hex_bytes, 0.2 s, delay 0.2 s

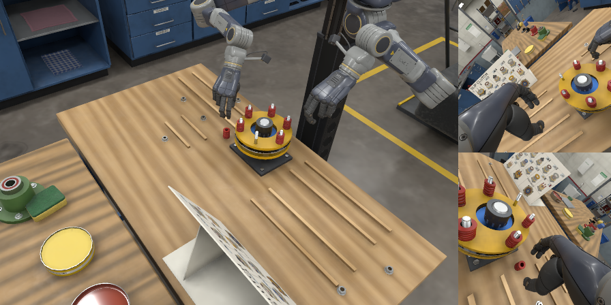R 31 786 1021, 0 100 0, -34 0 -94, 50, tips 15 15 124, 24 79 125, 6 79 126, -9 40 66, -21 39 59. L 274 648 826, 0 100 0, 85 0 52, 33, tips 15 -23 124, 24 -71 125, 7 -71 125, -10 -40 66, -21 -39 59. Base. Camera 896, 3 70 72, 100 -4 0

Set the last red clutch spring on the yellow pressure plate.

7F983787B7F68008117A88008008008008008008008008008008008008008008007F97FF801800800800A84800800800800800800800800800800800800800800800800800800
